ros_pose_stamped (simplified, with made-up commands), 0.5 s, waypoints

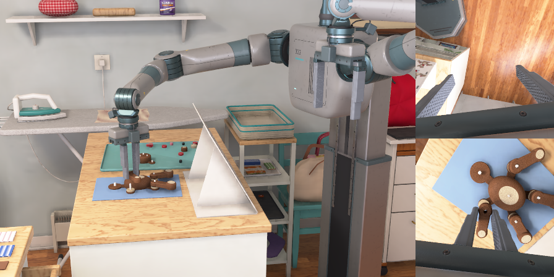R 716 -189 72, 0 0 -100, -99 -14 0, 28. L 407 457 397, 0 0 -100, 0 100 0, 128. Base. Camera 1360 1518 736, -46 -84 -29, -87 48 -1
right_pose: {position: {x: 0.7155, y: -0.1889, z: 0.0725}, orientation: {x: 0.753, y: -0.658, z: -0.001, w: 0.001}}
right_gripper: {position: 0.0276}
left_pose: {position: {x: 0.4072, y: 0.4573, z: 0.3973}, orientation: {x: 0.000, y: -1.000, z: 0.001, w: 0.001}}
left_gripper: {position: 0.1280}
base: {forward: 0.0000, left: 0.0000, turn_left: 0.000}

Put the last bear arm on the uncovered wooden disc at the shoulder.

right_pose: {position: {x: 0.7187, y: -0.1834, z: 0.0660}, orientation: {x: 0.745, y: -0.667, z: 0.000, w: -0.002}}
right_gripper: {position: 0.0269}
left_pose: {position: {x: 0.4067, y: 0.4561, z: 0.3979}, orientation: {x: 0.000, y: -1.000, z: 0.000, w: 0.001}}
base: {forward: 0.0000, left: 0.0001, turn_left: 0.000}
